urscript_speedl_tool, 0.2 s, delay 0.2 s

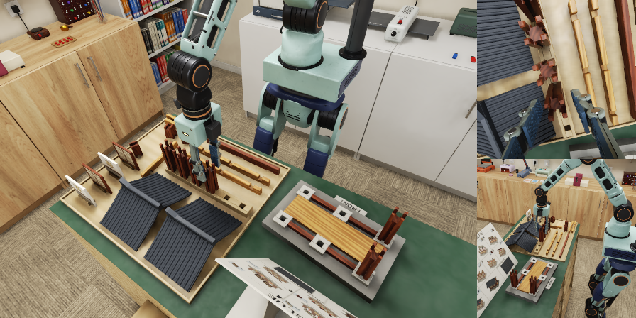R -114 567 520, 0 100 0, 57 0 82, 50. Base. Camera 691, -4 72 69, 100 6 0

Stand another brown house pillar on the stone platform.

speedl(in_tool([0.000, 0.000, 0.000, 0.00, 0.00, 0.00]), a=5)
rq_move(162)
set_base([0.000, 0.000, 0.00])
